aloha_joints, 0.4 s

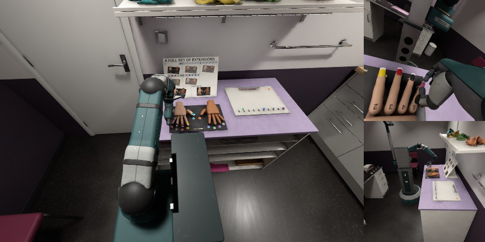R joints 99 61 70 88 -159, -40 -473 49, -20 9 -97, 43 90 0, 10, tips 17 28 106, 18 62 108, 6 43 70. Torso joints 656. Base. Head -94 52. Camera -65 97 781, -4 -62 -78, -100 7 0
[1.724, 1.062, 1.220, 1.535, -2.776, 0.10, 0.017, 0.028, 0.106, 0.018, 0.062, 0.108, 0.006, 0.043, 0.070, 0.656, 0.000, 0.000, 0.000, -1.637, 0.901]

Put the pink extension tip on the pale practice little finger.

[1.718, 1.059, 1.230, 1.528, -2.780, 0.09, 0.017, 0.028, 0.105, 0.018, 0.060, 0.107, 0.006, 0.043, 0.070, 0.656, 0.000, 0.000, 0.000, -1.636, 0.901]
